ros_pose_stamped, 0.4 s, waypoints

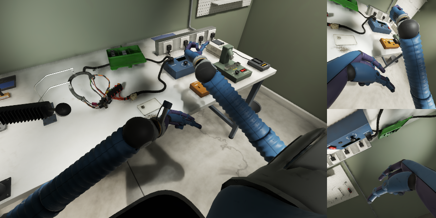R 657 -629 274, 52 -82 25, 85 47 -24, 33, tips 15 7 144, 15 75 142, 6 35 80, -9 32 71. L 336 -348 170, -41 -84 -35, -89 30 34, 25, tips 16 -12 144, 15 -69 142, 6 -36 80, -9 -32 70. Camera 65 -48 637, 59 -37 -71, -53 -85 0
right_pose: {position: {x: 0.6569, y: -0.6294, z: 0.2742}, orientation: {x: 0.227, y: 0.569, z: -0.463, w: 0.640}}
right_gripper: {position: 0.0332}
right_thumb: {thumb_x: 0.0155, thumb_y: 0.0067, thumb_z: 0.1437}
right_index: {index_x: 0.0151, index_y: 0.0748, index_z: 0.1422}
right_middle: {middle_x: 0.0063, middle_y: 0.0350, middle_z: 0.0804}
right_ring: {ring_x: -0.0089, ring_y: 0.0315, ring_z: 0.0707}
left_pose: {position: {x: 0.3365, y: -0.3481, z: 0.1701}, orientation: {x: 0.557, y: -0.605, z: 0.205, w: 0.531}}
left_gripper: {position: 0.0253}
left_thumb: {thumb_x: 0.0161, thumb_y: -0.0120, thumb_z: 0.1442}
left_index: {index_x: 0.0151, index_y: -0.0689, index_z: 0.1419}
left_middle: {middle_x: 0.0062, middle_y: -0.0356, middle_z: 0.0800}
left_ring: {ring_x: -0.0086, ring_y: -0.0319, ring_z: 0.0705}

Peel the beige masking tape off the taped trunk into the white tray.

right_pose: {position: {x: 0.6999, y: -0.5790, z: 0.2173}, orientation: {x: 0.219, y: 0.680, z: -0.372, w: 0.592}}
right_gripper: {position: 0.0316}
right_thumb: {thumb_x: 0.0150, thumb_y: 0.0073, thumb_z: 0.1437}
right_index: {index_x: 0.0151, index_y: 0.0742, index_z: 0.1423}
right_middle: {middle_x: 0.0065, middle_y: 0.0339, middle_z: 0.0803}
right_ring: {ring_x: -0.0081, ring_y: 0.0310, ring_z: 0.0703}
left_pose: {position: {x: 0.4648, y: -0.3739, z: 0.1124}, orientation: {x: 0.584, y: -0.605, z: 0.228, w: 0.490}}
left_gripper: {position: 0.0235}
left_thumb: {thumb_x: 0.0151, thumb_y: -0.0135, thumb_z: 0.1443}
left_middle: {middle_x: 0.0066, middle_y: -0.0344, middle_z: 0.0801}
left_ring: {ring_x: -0.0086, ring_y: -0.0319, ring_z: 0.0706}
